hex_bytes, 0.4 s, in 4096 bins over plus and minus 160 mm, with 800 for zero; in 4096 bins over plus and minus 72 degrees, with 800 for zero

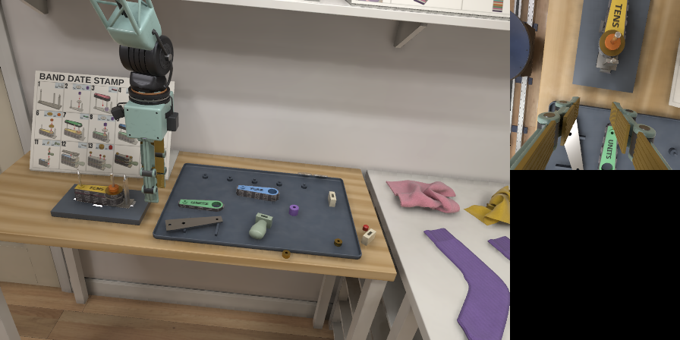R -215 552 803, -1 100 1, 5 -1 100, 56. Base. Camera 644, 4 52 86, 100 -8 0

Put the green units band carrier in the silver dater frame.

3B08A085E7FE7FF7E9AF2800800800
